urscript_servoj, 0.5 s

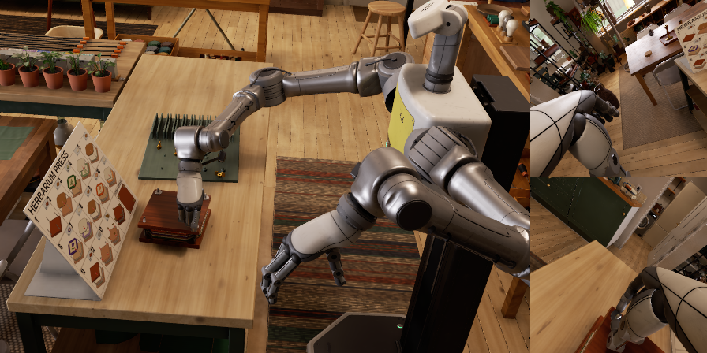R joints 69 31 -69 88 91 -54 -28, 641 55 70, 0 0 -100, -2 100 0, 4, tips 17 37 123, 18 66 124, 7 48 73, -11 45 65. L joints 127 130 -102 99 -87 80 -172, 403 615 408, 0 -1 -100, -97 -26 0, 104, tips 9 10 133, 25 -112 135, 6 -113 135, -11 -113 131. Torso joints 727. Base. Camera 507 1358 1107, -3 -83 -55, -100 0 6
servoj([1.2120, 0.5326, -1.2076, 1.5297, 1.5946, -0.9446, -0.4872]) # right
rq_move(244) # right
set_thumb([0.017, 0.037, 0.123]) # right
set_index([0.018, 0.066, 0.124]) # right
set_middle([0.007, 0.048, 0.073]) # right
set_ring([-0.011, 0.045, 0.065]) # right
servoj([2.2157, 2.2749, -1.7817, 1.7320, -1.5233, 1.4039, -3.0046]) # left
rq_move(0) # left
set_thumb([0.009, 0.010, 0.133]) # left
set_index([0.025, -0.112, 0.135]) # left
set_middle([0.006, -0.113, 0.135]) # left
set_ring([-0.011, -0.113, 0.131]) # left
set_torso([0.727])
set_base([0.000, 0.000, 0.0000])

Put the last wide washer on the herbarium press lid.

servoj([1.2292, 0.6584, -1.1704, 1.6644, 1.5569, -0.9468, -0.3026]) # right
rq_move(217) # right
set_thumb([0.016, 0.028, 0.122]) # right
set_index([0.018, 0.075, 0.124]) # right
set_middle([0.007, 0.047, 0.078]) # right
set_ring([-0.011, 0.044, 0.070]) # right
servoj([2.2160, 2.2748, -1.7793, 1.7349, -1.5242, 1.4060, -3.0020]) # left
set_base([0.000, 0.000, -0.0001])
